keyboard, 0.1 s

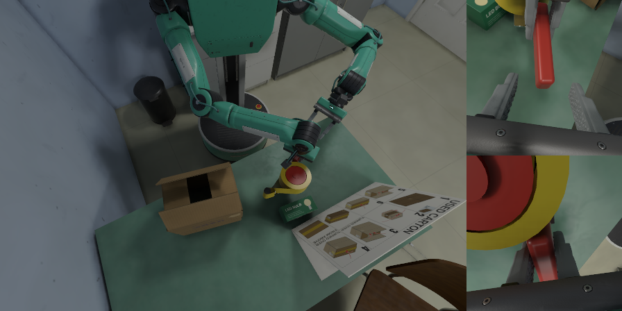R 230 764 336, 13 99 10, -85 6 52, 22. L 296 724 430, -52 65 -55, -73 -1 68, 60. Base. Camera 1658, -3 91 41, 100 3 0

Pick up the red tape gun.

R> d1 f3 w7 i1 e3 x22
